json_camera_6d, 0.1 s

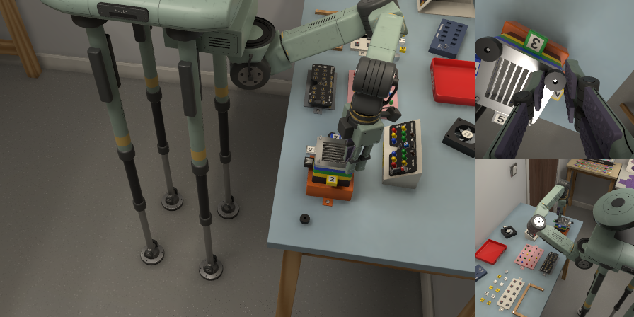R 259 4 1159, 0 64 77, 30 73 -61, 22. Base. Camera 1025, 0 -64 -77
{"arm": {"position": [0.259, 0.004, 1.159], "rotation": [0.954, -0.232, 0.189, 0.299, 0.732, -0.612], "gripper": 0.022}, "base": [0.000, 0.000, 0.000]}

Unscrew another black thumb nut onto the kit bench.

{"arm": {"position": [0.259, 0.004, 1.159], "rotation": [0.670, -0.576, 0.469, 0.742, 0.510, -0.435], "gripper": 0.016}, "base": [0.000, 0.000, 0.000]}
